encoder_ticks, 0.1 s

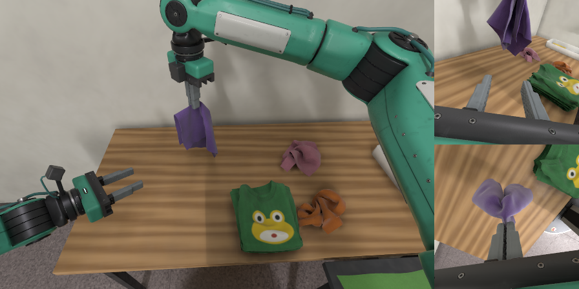R joints 99 11 -83 83 98 -101 123, 587 33 1124, -1 -1 -100, -77 -64 1, 2. L joints 8 78 -37 136 24 -2 36, 457 199 983, 60 -77 -21, -79 -61 1, 45. Torso joints 640. Base. Head -3 46. Camera 135 -2 1432, 69 -4 -72, -5 -100 0
3180,2177,1105,2995,3168,904,3450,2,2137,2932,1624,3591,2323,2026,2463,45,640,0,0,2048,2014,2568

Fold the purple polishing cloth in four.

3180,2177,1105,2995,3168,904,3450,3,2125,2899,1649,3595,2316,1992,2462,39,640,0,0,2048,2013,2568
